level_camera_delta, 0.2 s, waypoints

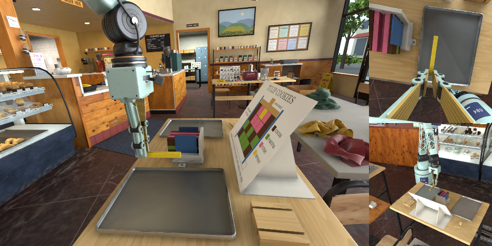R -144 251 493, 0 100 -2, -12 -2 -99, 12. Base. Camera 367, -2 33 94, 100 5 0

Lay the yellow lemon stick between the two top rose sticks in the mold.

R517484548502502500498 B500500500
